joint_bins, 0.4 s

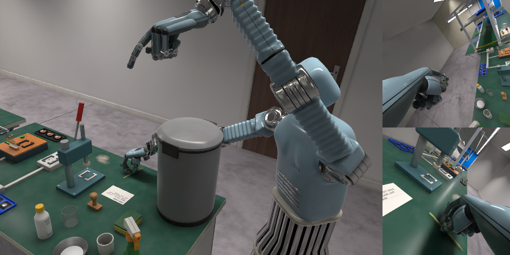R joints 37 47 -12 70 19 -63 53, 651 -474 15, -3 10 -99, 75 -65 -9, 0, tips 17 77 125, 26 95 127, 7 92 127, -10 64 60, -22 62 53. L joints 141 31 -61 37 73 -98 35, 598 -1 661, 0 0 -100, -100 0 0, 0, tips 34 -119 86, 32 -167 127, 6 -63 69, -9 -58 63, -21 -58 57. Torso joints 329. Camera 733 728 840, -27 -86 -43, -96 27 6

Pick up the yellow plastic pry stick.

101 145 143 143 145 136 119 1 128 128 128 128 128 128 128 128 128 128 128 128 128 128 128 128 128 128 128 128 128 128 0 128 128 128 128 128 128 128 128 128 128 128 128 128 128 128 128
